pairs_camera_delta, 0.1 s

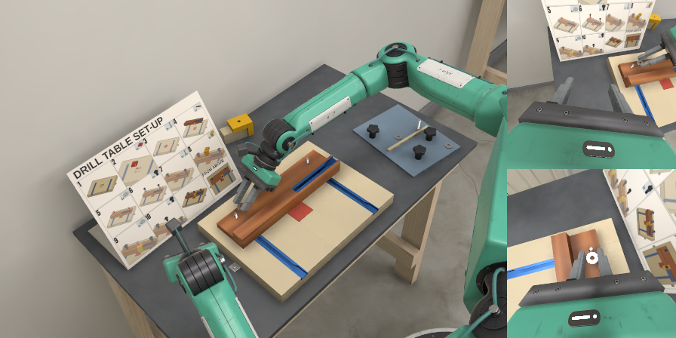R -31 89 1449, -48 83 28, -61 -55 58, 23. L -150 189 1216, -25 -2 97, 92 -31 23, 70. Base. Camera 2013, -7 -69 -72

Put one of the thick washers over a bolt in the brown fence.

R: position x=-3 y=+1 z=-2 grip=-23 | L: position x=+0 y=+0 z=+0 | base forward=+0 left=+0 turn_left=+0.0
